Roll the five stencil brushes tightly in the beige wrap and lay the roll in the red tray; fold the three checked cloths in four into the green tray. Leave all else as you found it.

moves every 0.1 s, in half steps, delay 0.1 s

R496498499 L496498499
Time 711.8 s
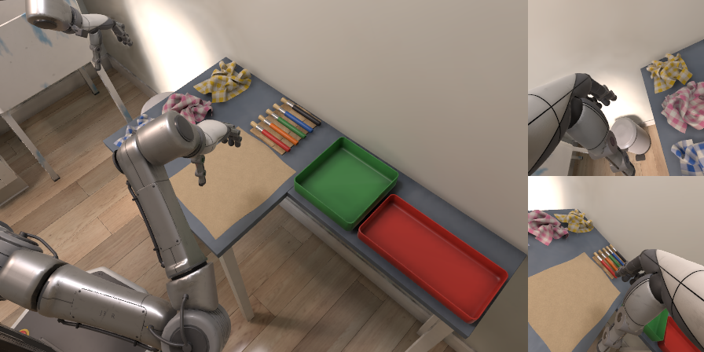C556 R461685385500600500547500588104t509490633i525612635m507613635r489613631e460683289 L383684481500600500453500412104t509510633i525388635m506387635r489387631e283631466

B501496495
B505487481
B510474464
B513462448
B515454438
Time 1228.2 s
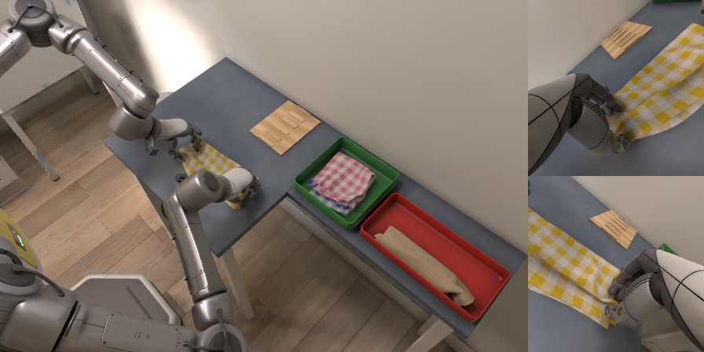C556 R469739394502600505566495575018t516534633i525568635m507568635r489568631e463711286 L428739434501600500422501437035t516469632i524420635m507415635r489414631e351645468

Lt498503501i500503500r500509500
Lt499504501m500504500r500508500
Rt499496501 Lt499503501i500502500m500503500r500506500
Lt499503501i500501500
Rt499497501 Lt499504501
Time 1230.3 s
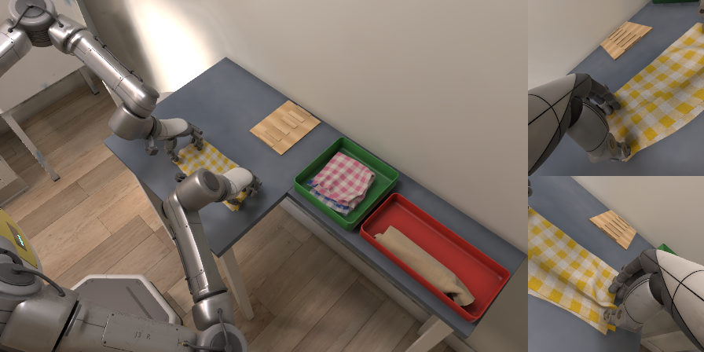C556 R469739394502600505566495575028t515528634i525572636m507572635r489572631e463711286 L428739433501600500422501437065t512490634i525408636m506409635r489412632e351645468

Lt500501500m500499500
Rt500500501 Lt500499500
R498494499t500501501 L496496499r500499500
R498490499 L496492500t500499500
R497482501t500502500 L497484501
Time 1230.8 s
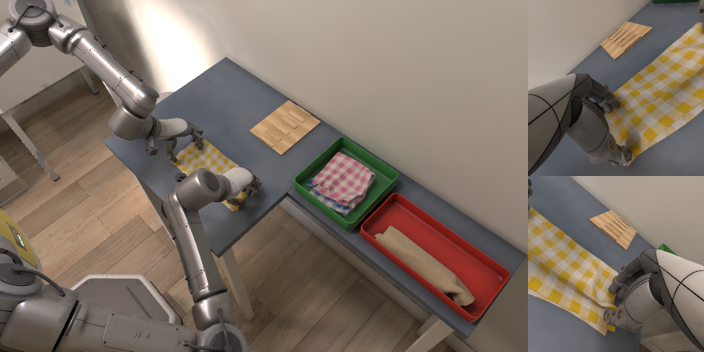C556 R469738394502600505566495575028t515528635i525572636m507572635r489572631e463710286 L428738433501600500422501437068t512491634i525408636m507407635r489407631e350644468

R497476501 L498478499
R498468499 L498468499
R498462499 L498462499
R498462499 L498462499
R498464499 L498466499
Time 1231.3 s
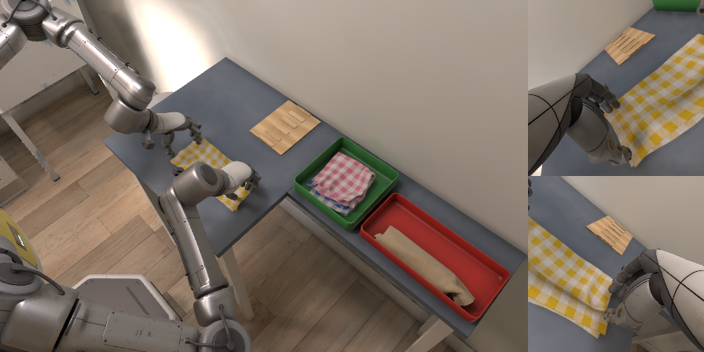C556 R469730394503600505566494575026t515529634i525572636m507572635r489572631e466707287 L428731433501600500422501437068t512491634i525408636m507407635r489407631e349639468

R498472499 L498472499
R498480499 L498482499
L496490499
hold
hold
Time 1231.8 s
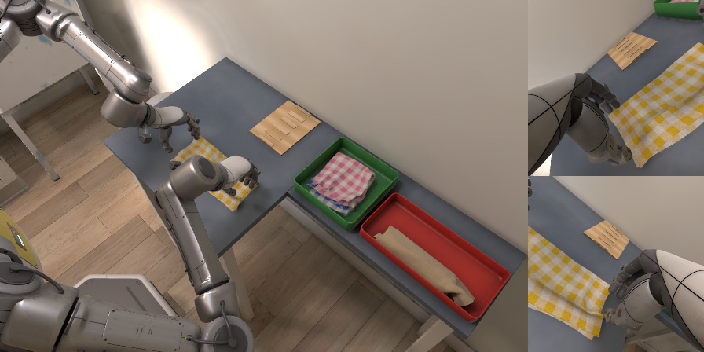C556 R469726394503600505566494575026t515529634i525572636m507572635r489572631e467705288 L427727433501600500422501437068t512491634i525408636m507407635r489407631e348637468

hold
R497496503500496500500 L497496501t500498500m500501500r500501500
R494494504500490500500t500499500i500501500m500501500r500501500 L495494502500502500500t500493500i500503500m500502500r500502500
R491492507498480499500 L490490503500506500500t500500499i500499500m500501500
R488492510498474499500m500501500r500501500 L485488505498508499500t500495500i500503500m500502500r500502500
R487492512500468500500t500498500i500502500m500502500r500502500 L485484507498508499500t500501500i500501500
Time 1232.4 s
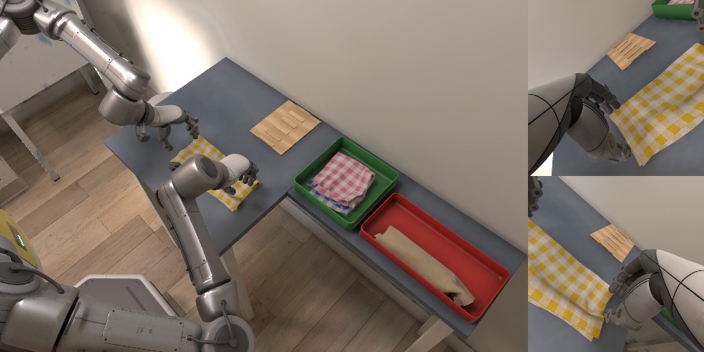C556 R468725395502600504556495583028t515529634i525573636m507573635r489573631e468703288 L426725434501600500420501440064t512488634i525408636m507408635r489409631e345635469

R487492512500466500500t500499500i500501500m500501500r500501500 L483484506498508499500t500499500i500500499r500502500
R489490513500464500500t500498500i500502500m500502500r500502500 L483482506500508500500t500499500i500499500
R486490514500464500500t500499500i500501500 L483484506500508500500t500494500i500502500m500501500r500503500
R486490514499464502500t500498500i500502500m500503500r500503500 L485484507498508499500t500499500i500502500r500501500
R487490512499464502500t500499500i500501500m500501500r500501500 L485484507498508499500i499500500r500502500
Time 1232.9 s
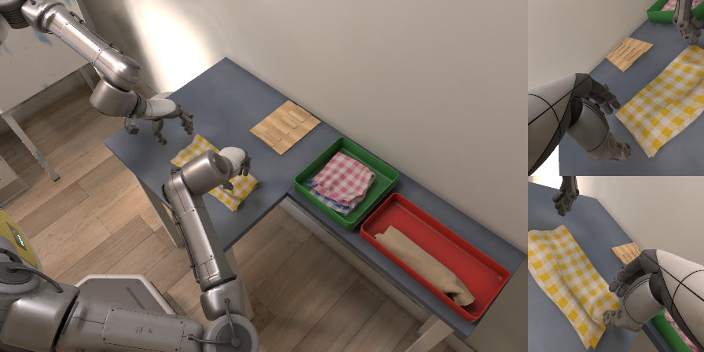C556 R465724399501600504527496596032t515527634i525575636m507575635r489576631e471697287 L422721436501600499416500446057t513484634i525411635m506410635r489411631e338632472

R488490515499466502500t500497500i500502500m500502500r500502500 L485482507498508499500t500495500i500503500m500503500
R486492516500466500500t500499500i500501500r500501500 L483482506500508500500t500499500i500502500m500501500
R484496515500464500500t500497500i500502500m500502500r500502500 L483482506498508499500t500499500i500504500m500504500r500502500
R483498517500464500500t500499500i500501500m500501500r500501500 L483484506498510499500t500496500i500503500m500502500r500503500
R480500518499464502500t500498500i500502500m500502500r500502500 L485484507498510499500t500499500i500501500m500501500r500501500
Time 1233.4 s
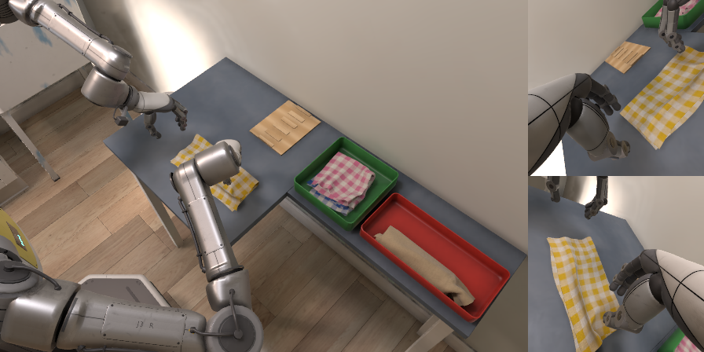C556 R462723403499600503495497600038t514524634i525577636m507578635r489578632e473692291 L419717438502600497412500452052t513482634i525414635m506414635r489414631e331630473

R480502520499464502500i500501500m500501500r500501500 L485484507500508500500t500499500i500503500m500503500r500503500
R479502522502464501500t500498500i500502500m500502500r500502500 L483484506498508499500t500497500i500503500m500502500
R479502522502466501500t500499500i500501500m500501500r500501500 L481486506498508499500t500492499i500506499m500503499r500503500
R480502520500466500500t500497500i500503500m500502500r500502500 L480486508498508499500t500499500i500502500m500502500
R480504520500464500500t500499500i500501500m500501500r500501500 L479486509498508499500t500499500i500502500r500502500
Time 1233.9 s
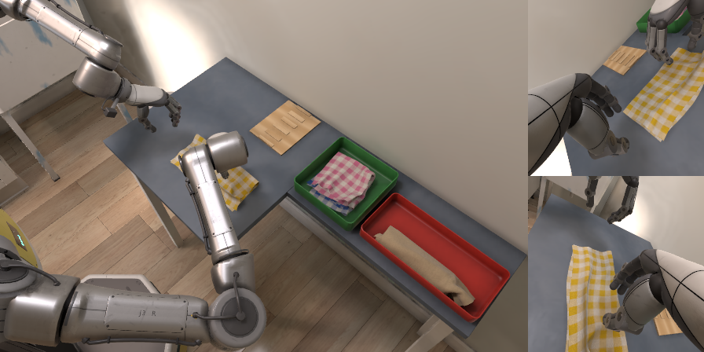C556 R457724409498600503464496593042t514522634i525580636m507580635r489580632e475689298 L415714440502600496409500459042t514476634i525419635m506417635r489417631e323627475

R478504519500464500500t500497500i500502500m500502500r500502500 L479488509498508499500t500495499i500503500m500503500
R480504520500466500500t500499500r500501500 L479488509498508499500t500501500i500501500m500501500
R480506520500466500500t500498500i500502500m500502500r500502500 L480488508498508499500t500501500r500501500
R480512518500468500500 L480486508498506499500i500500501m500501500r500502500
R480516518500472500500 L481488506498506499500t500499500i500501500m500501500e474492501
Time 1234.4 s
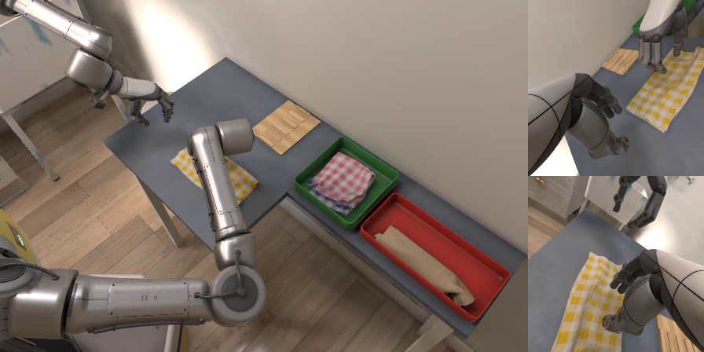C556 R452726414497600502437496577047t513519634i525582636m507582635r489583632e474689309 L410711442502600495406500466042t514477634i525420635m506419635r489419631e315626476

R484518515498476499500 L483488506498506499500t500494500i500504500m500502500e477492500
R487514512500484500500 L486490503498506499500t500500501i500501499m500502500
R491508507500490500500 L490492503
R496504500500494500500 Li500498500
R498500499
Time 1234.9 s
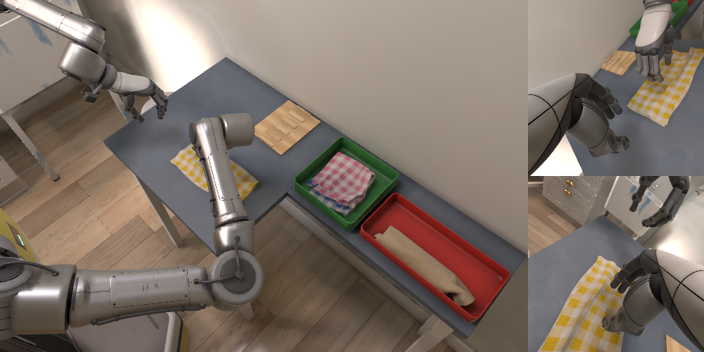C556 R449729417496600501426497568047t513519634i525583636m507583635r489583632e473690315 L407709444503600493405500469039t514477635i525422635m506421635r489420631e310625476

hold
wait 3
R501498498
R501498496
hold
hold
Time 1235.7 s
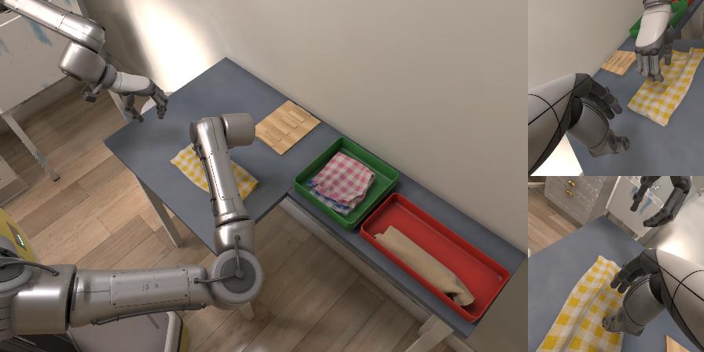C556 R449729417496600501426497568047t513519634i525583636m507583635r489583632e473690315 L407709444502600493405500469040t514477635i525421635m506421635r489420631e310625476

hold
R498504499
R497512501
R497520503
R496524505
R495524502
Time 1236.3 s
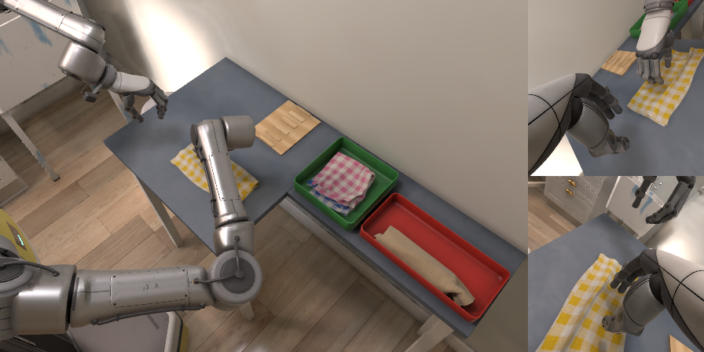C556 R449733418496600501426497568047t513519634i525583636m507583635r489583632e472692315 L407709444502600493405500469040t514477635i525421635m506421635r489420631e310625476

R496522500
R498518499 L500498496
R500514500
R501510498
R499506497
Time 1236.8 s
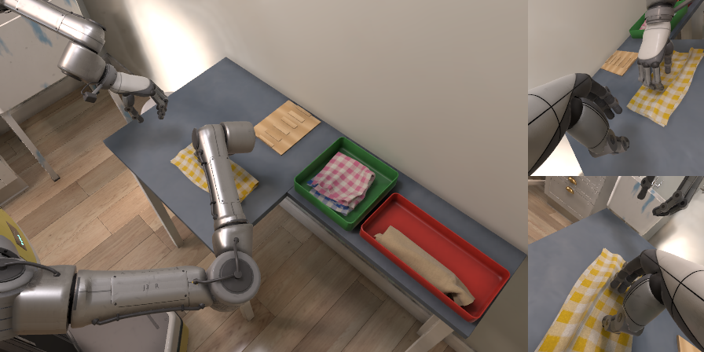C556 R449738418496600501426497568047t513519634i525583636m507583635r489583632e471694316 L407709443502600493405500469040t514477635i525421635m506421635r489420631e310625476

hold
R498500499501498498500
hold
R498498499
hold
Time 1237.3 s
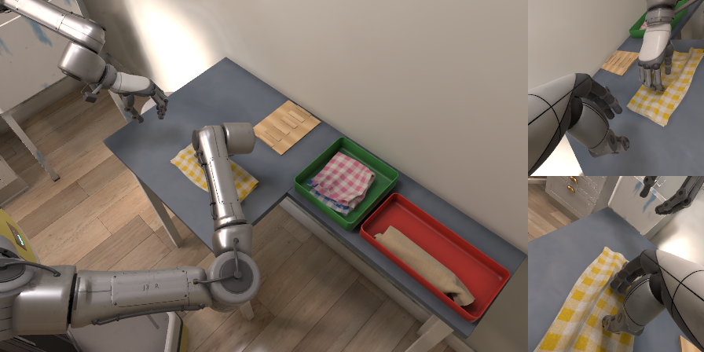C556 R449739418497600501426497567048t513519634i525583636m507583635r489583632e471694316 L407709443502600493405500469040t514477635i525421635m506421635r489420631e310625476

R499502497
R499506497
R498508499
hold
R499508497499500502500 L500500500
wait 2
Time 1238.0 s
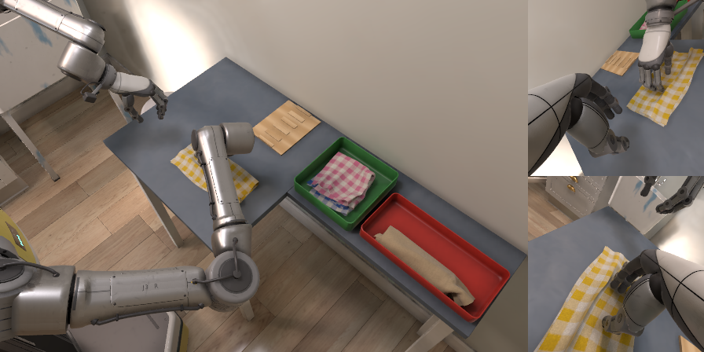C556 R449739418498600501426498567048t513519634i525583636m507583635r489583632e471694316 L407709443502600493405500469040t514477635i525421635m506421635r489420631e310625476

R499506497
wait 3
Rt500502500i500498500m500499500r500497500
R499508497t500507499i500495499m499498499r500494500
Rt501512498i500493498m499497499r500494500
Rt501513498i500493498m500497499
Rt501512498i499495499m500496499r500498500
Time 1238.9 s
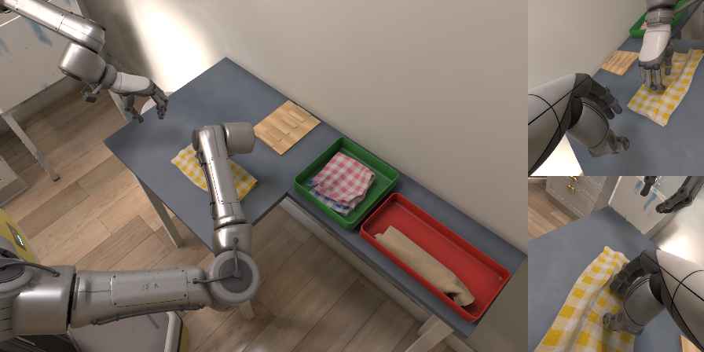C556 R449739418498600500426498567034t515527633i525576634m506580634r489577632e471694316 L407709443502600493405500469040t514477635i525421635m506421635r489420631e310625476

Rt500508499i499496500m500496500r500498500
Rt500506499i500496500m500496500r500497500
Rt499504500r500497500
Rt499504500i500497500m500497500r500496500
R499506497t499501500
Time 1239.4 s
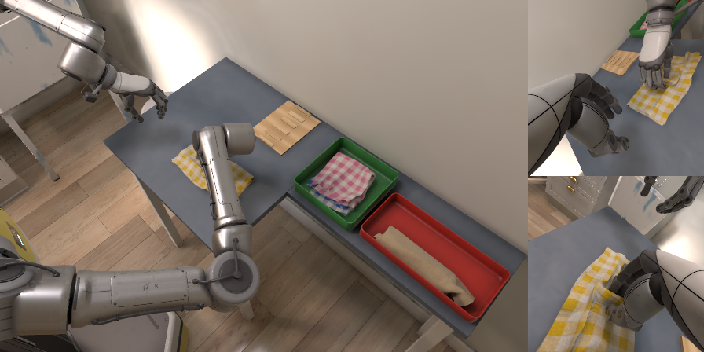C556 R449740418497600501426497567019t517537632i524570634m506575634r489572632e471695316 L407709443502600493405500469040t514477635i525421635m506421635r489420631e310625476

Rt499498501i500500501m500498501r500497500
Rt499496502r500497500
Rt499496502r500498500
Rt498494502i500503501m500500501r500502500
Ri501503501m500501501r500503500
Rt498491502i501504501m500499501r500504500
Rt499494502i501501501m500498501r500501500
